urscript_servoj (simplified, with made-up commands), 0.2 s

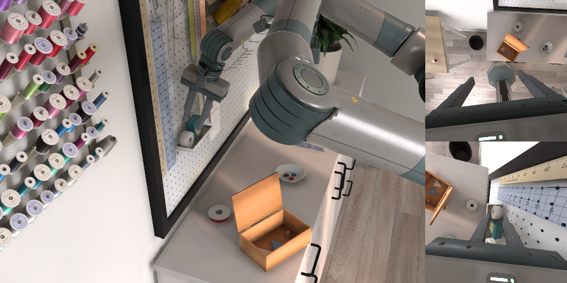R joints 119 22 -125 88 -81 63 -17, 744 -155 400, 33 -7 -94, 92 -20 34, 39. L joints 118 22 -80 111 122 -98 94, 441 39 560, 0 0 -100, 0 -100 0, 128. Torso joints 823. Camera 408 967 1059, 20 -82 -53, -98 -21 -5
right: servoj([2.0844, 0.3850, -2.1768, 1.5427, -1.4143, 1.1043, -0.2956])
right: rq_move(177)
left: servoj([2.0587, 0.3876, -1.3997, 1.9424, 2.1245, -1.7158, 1.6382])
left: rq_move(0)
set_torso([0.823])

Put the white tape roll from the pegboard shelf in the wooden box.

right: servoj([2.0700, 0.3786, -2.1770, 1.5205, -1.4160, 1.1001, -0.3071])
